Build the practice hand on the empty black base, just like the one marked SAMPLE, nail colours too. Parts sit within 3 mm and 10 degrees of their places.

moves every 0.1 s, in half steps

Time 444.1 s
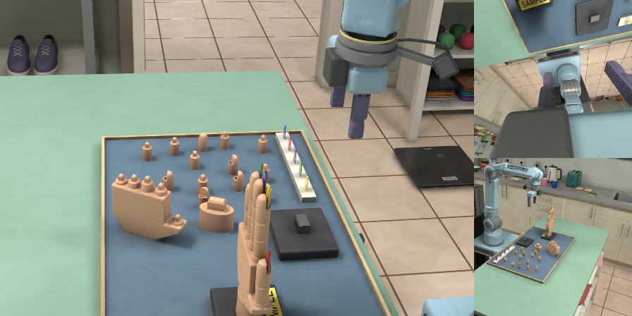C530 R541603444500600500484499599072e620558464

hold
R498500501
R497500503
R490502511499504498500
R480506518499506498500
R463518530500510500500
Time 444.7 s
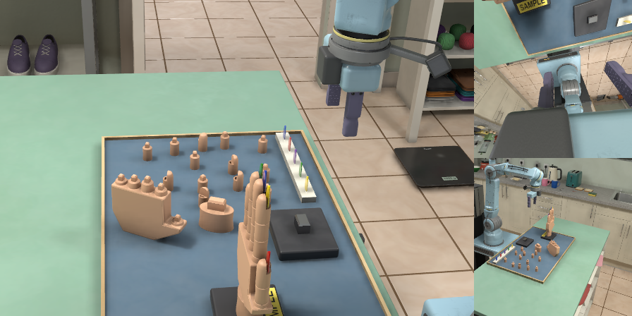C530 R538604446500600500487500599072e617558464

R452532544500514500460
R443550553500518500460
R436566558500520500460
R434578559501520502467
R432588562501520502500
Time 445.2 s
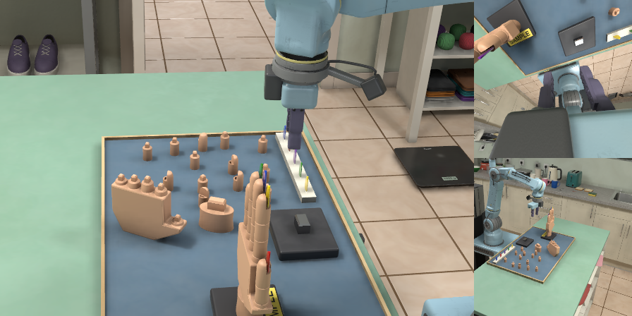C530 R523619460500600500503500600031e604560465

R433588561500520500500
R433590561500520500500
R435588560500518500500
R441580553501518502500
R450564545501516502500
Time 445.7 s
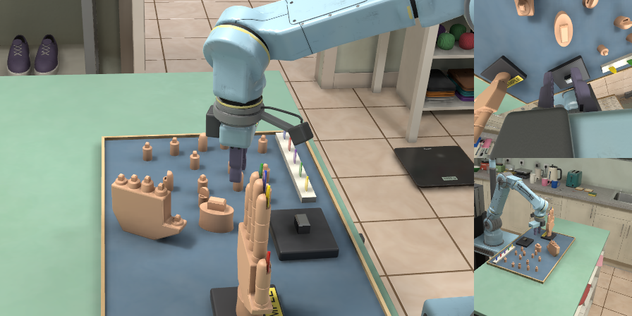C530 R507640475501600500519500598026e583566468

R464548532500510500500
R477530522500506500500
R487516510501504502500
R495506502
R498504501
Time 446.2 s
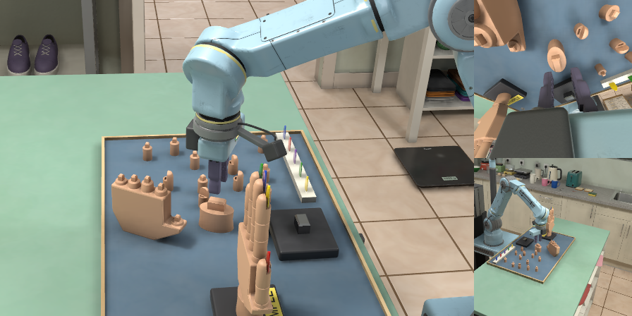C530 R500650481500600500526500596026e575570470

hold
R500500500
hold
hold
R500502500
R504510498500498500500
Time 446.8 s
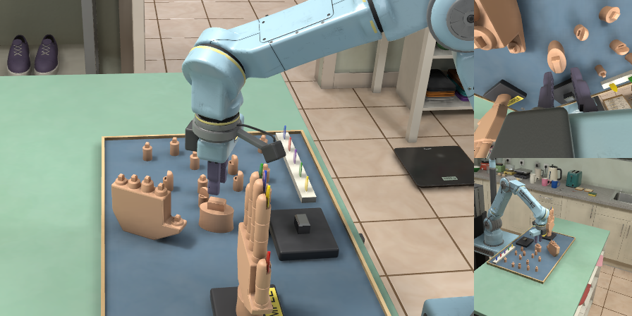C530 R500650482500600500526500596026e575570470

R505520496500494500500
R503532497
R500540500
R501530502
R502514504
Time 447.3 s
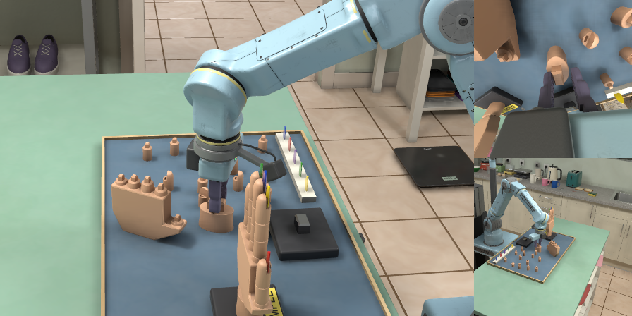C530 R500658481500600500524500597026e573571471

hold
hold
R500500500500500500474
hold
hold
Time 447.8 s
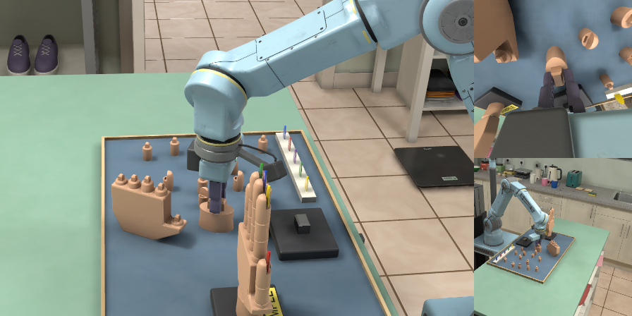C530 R501658481500600500524500597014e573571471

hold
hold
hold
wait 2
R498496501
R500488500500502500500
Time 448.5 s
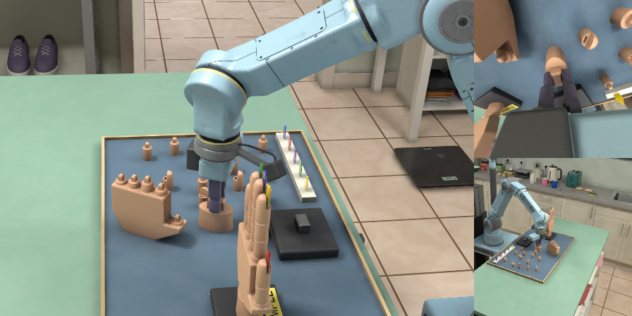C530 R500658482500600500524500597013e573571471

R506474499500506500500
R515458500500514500500
R531450497500532500500
R548450494500552500500
R567464492500570500500
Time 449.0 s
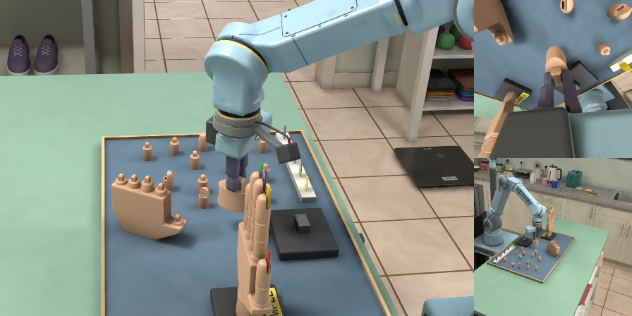C530 R508647481499600500552500585013e582567469

R578478493499584498500
R584490492499590498500
R578496493501584497500
R561500494501568497500
R540500497500546500500
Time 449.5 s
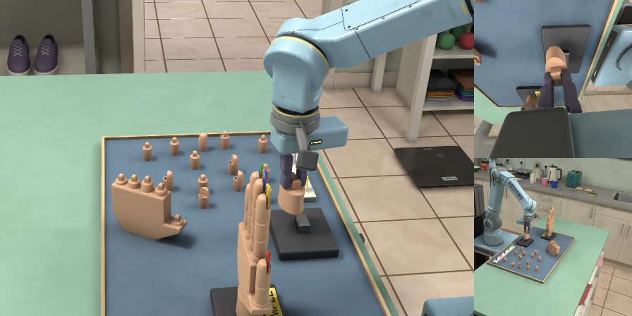C530 R528645479500600500595500530013e600561466

R525502497500528500500
R516500497500518500500
R508500498500510500500
R504500500499506498500
R504500500
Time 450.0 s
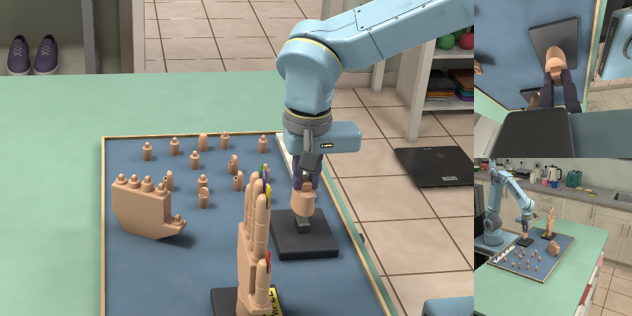C530 R531645478500600500599500517013e604560466

R502500499500502500500
hold
hold
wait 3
R501502497500502500500
R502504495
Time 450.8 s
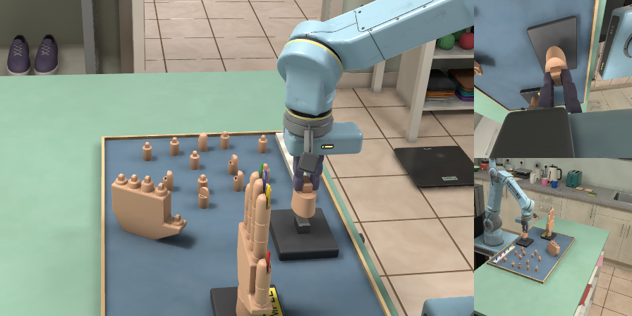C530 R532645478500600500599500516013e604560466

R502510495500502500500
R501514497
R500516500
R500516500
R500514500
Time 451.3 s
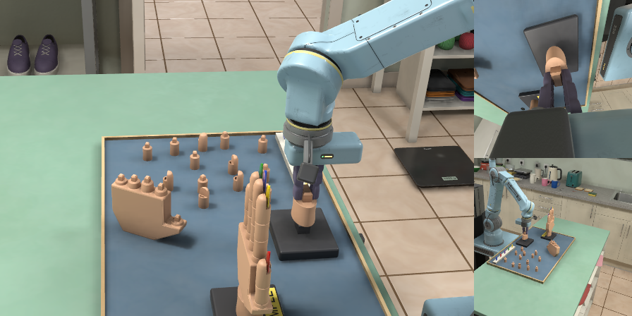C530 R532649477500600500599500515013e603560466

R500512500
R500514500
R498518501
R498520501
R500520500
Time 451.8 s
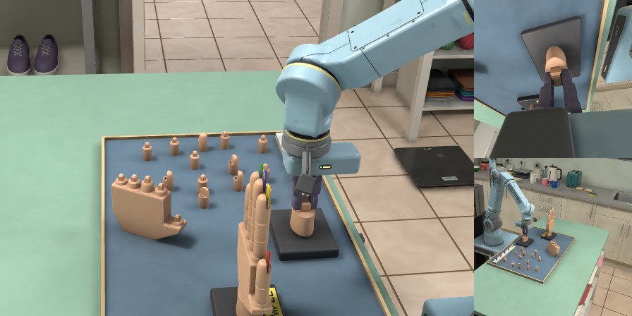C530 R532653477500600500599500515013e601560466

R500512500
hold
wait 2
R500500500500500500510
R500500500500500500507
hold
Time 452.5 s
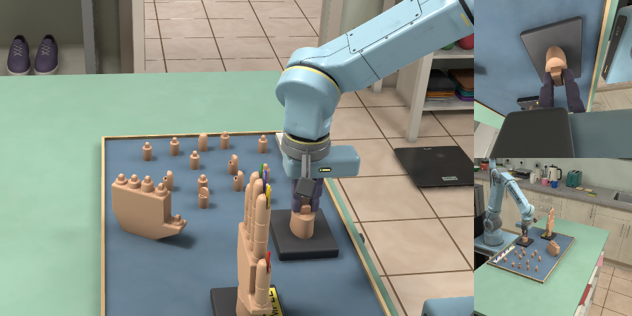C530 R532654477500600500599500515019e600561466

hold
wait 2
R498492501
R496480500
R493458499500498500500
R490438498500494500500
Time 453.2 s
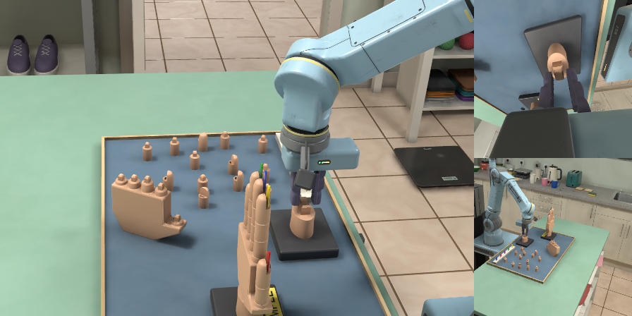C530 R531649477500600500599500516020e602560466

R473434499500486500500
R451442498500476500520
R424466497500464500500
R408486496500454500500
R395500495500450500500
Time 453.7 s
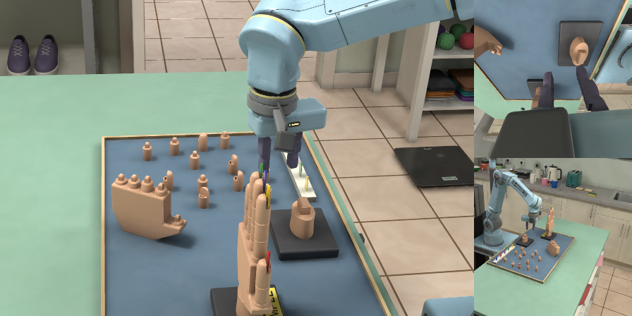C530 R516637477500600500591500541039e593563465

R392502494500448500500
R390502495500446500500
R393502496499448503500
R395502495499448503500
R402500497499452503500
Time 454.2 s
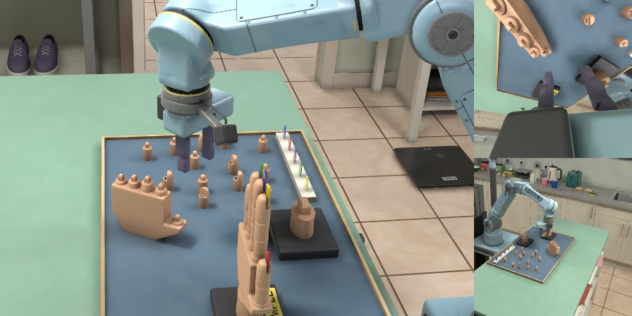C530 R487637476500600500561500579040e567575467

R415502497500460500500
R436502499500468500500
R462500498499480503500
R479500498499490503500
R491500500
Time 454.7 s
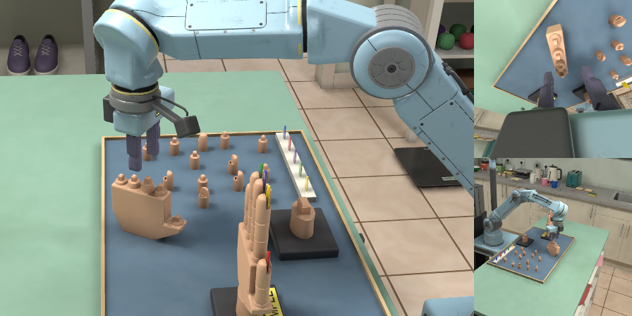C530 R471637475500600500539500592040e553587468

hold
R498498501500500500500
hold
hold
hold
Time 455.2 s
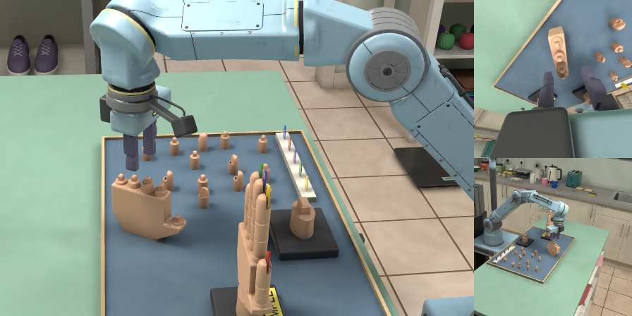C530 R471637475500600500538500592040e552587469

R504510498
R505522496
R502534495
R499544498
R500552500
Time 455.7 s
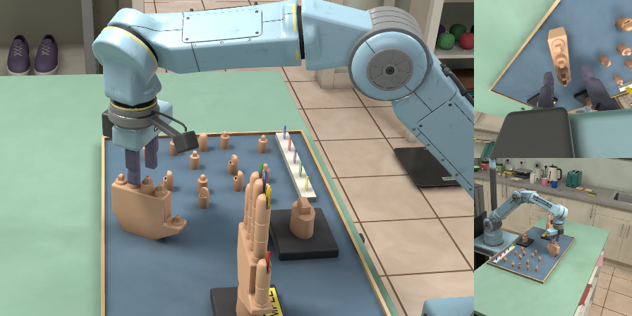C530 R471642474500600500538500592040e552587468

R500550500
R500538500
R500526500
R502514504
R502506505
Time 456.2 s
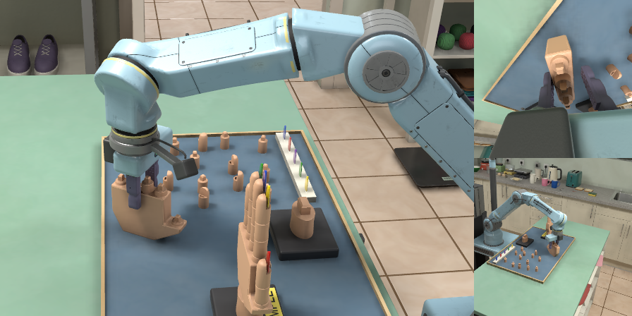C530 R471653475500600500538500592040e551588469

R502502504
hold
R500500500500500500460
hold
hold
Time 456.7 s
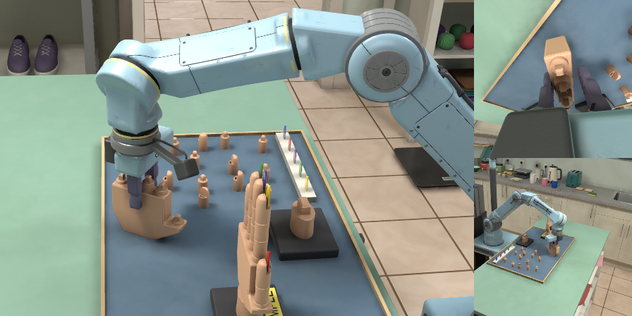C530 R472653475500600500538500592030e551588469

hold
hold
hold
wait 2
R500496500
R503488501
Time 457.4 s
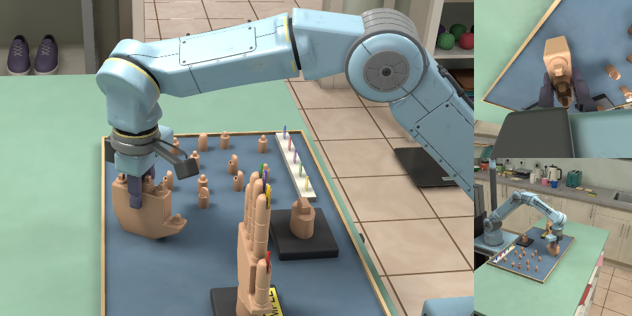C530 R472653475500600500538500592025e552588469

R512468501500506500500
R527448501500514500500
R554430502502526499500
R578426502502538499500
R600436503500548500500
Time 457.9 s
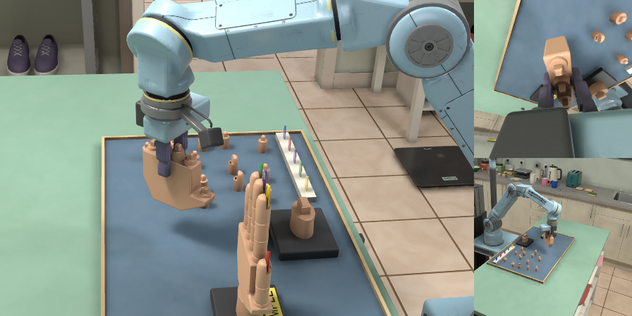C530 R485637475499600500559500581025e563578467

R612452504499556498500
R614474505499558498500
R614490505501558497500
R614496505501556497500
R610498505500554500500
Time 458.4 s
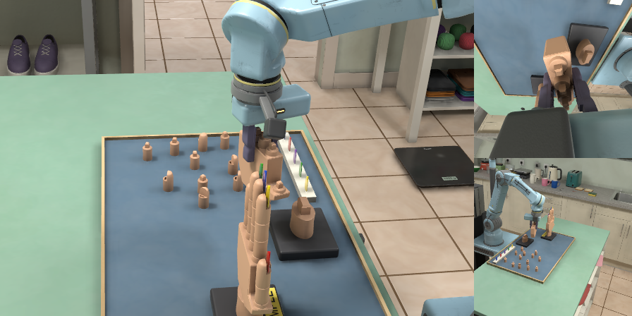C530 R516632477500600500592500540025e591563465

R589500503500544500500
R565502503501534497500
R540502501501522497500
R527500501499514498500
R516498501500508500500
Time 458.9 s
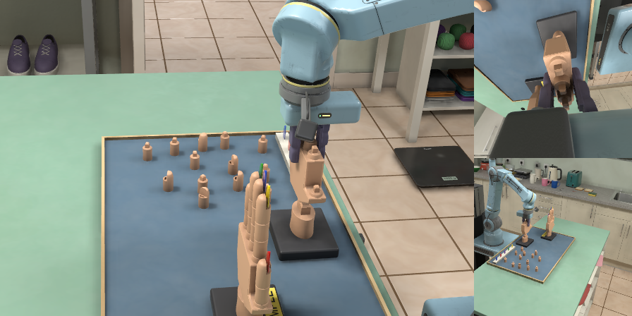C530 R529633477500600500599500517025e607559466

R509500500500504500500
hold
R502500499
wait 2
R500498500
R500498500500502500500
hold
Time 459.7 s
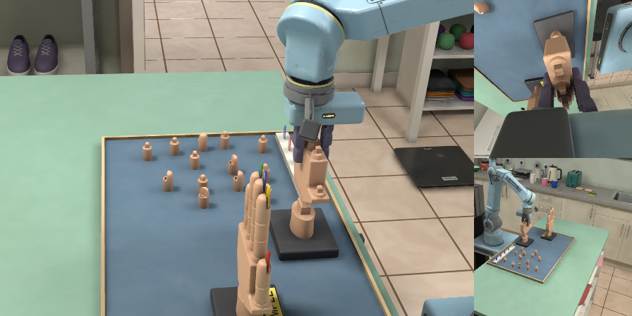C530 R530632477500600500599500515025e608559466

hold
R498508501
R498514501
R498516501
R500514500
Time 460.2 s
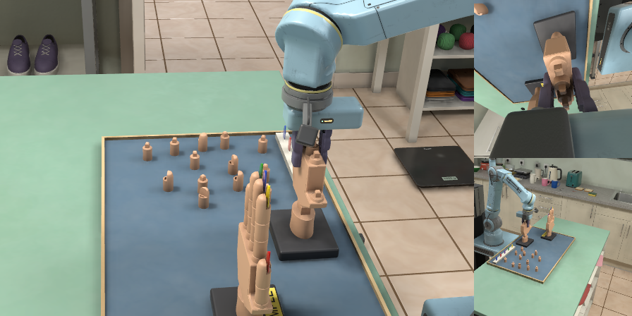C530 R530635477500600500599500515025e607559466

R500514500
R500512500
R500514500
R500516500
R500518500
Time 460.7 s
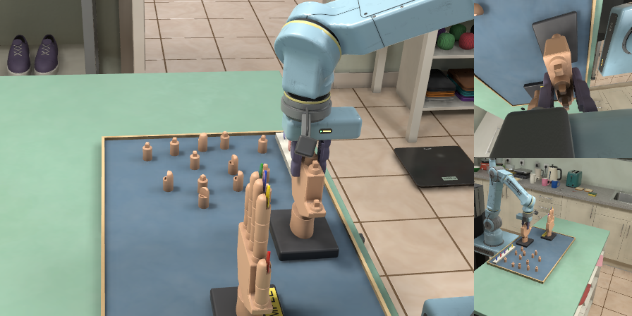C530 R530639477500600500599500515025e606559466

R500516500
hold
hold
hold
R500502500500500500510
R500502500500500500508
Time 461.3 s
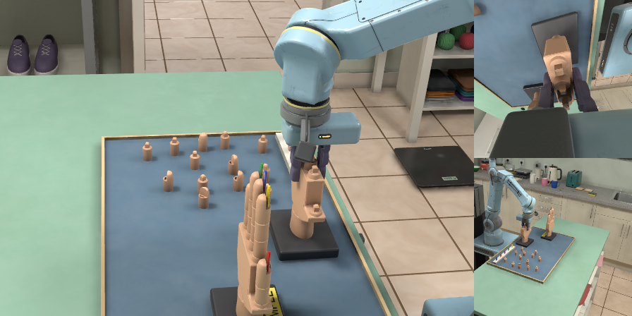C530 R530641477500600500599500515029e605560466

hold
hold
R500498500
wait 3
R498492501
R496480500
